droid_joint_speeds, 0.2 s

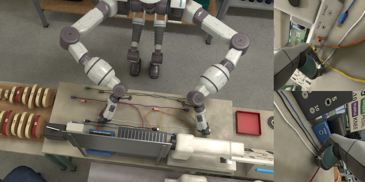R joints 137 34 -112 97 43 -85 63, 883 -214 21, 7 -57 -82, 99 -3 11, 7, tips 21 39 153, 24 78 155, 9 54 92. L joints 134 57 -108 97 37 -72 47, 873 472 21, 5 58 -81, -99 -5 -10, 8, tips 20 -38 153, 24 -78 155, 9 -55 93. Torso joints 278. Base. Camera 1466 73 1757, -42 -4 -91, -13 99 1

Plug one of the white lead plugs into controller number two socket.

[0.00, 0.00, 0.00, 0.00, 0.00, 0.00, 0.00, 0.94, 0.004, 0.009, 0.003, 0.000, -0.005, 0.000, 0.000, 0.000, 0.000, 0.00, 0.00, 0.00, 0.00, 0.00, 0.00, 0.00, 0.94, 0.006, -0.002, -0.001, 0.000, 0.000, 0.000, 0.000, 0.000, 0.000, -0.001, 0.000, 0.000, 0.00]
